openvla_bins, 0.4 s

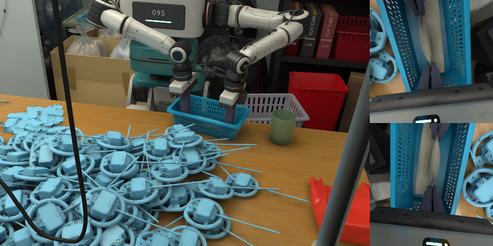R 8 -14 1435, 8 85 53, -42 51 -75, 3. L 151 21 1388, -5 82 58, 43 -50 75, 4. Camera 749, 3 -86 -52

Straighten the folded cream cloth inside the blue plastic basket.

128 99 109 117 132 122 5 127 103 108 125 124 134 8
